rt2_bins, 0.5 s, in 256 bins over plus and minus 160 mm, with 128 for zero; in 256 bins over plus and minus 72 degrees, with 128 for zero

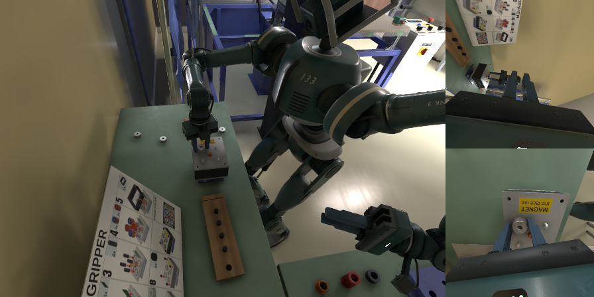R 432 -33 122, 0 1 -100, -100 -2 0, 35. L 314 407 301, 74 -67 0, -1 -1 100, 13. Base. Camera 620 505 728, -31 -61 -73, -91 41 4

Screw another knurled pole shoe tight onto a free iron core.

0 129 127 137 128 128 130 176 128 128 128 128 128 128 225 128 128 128
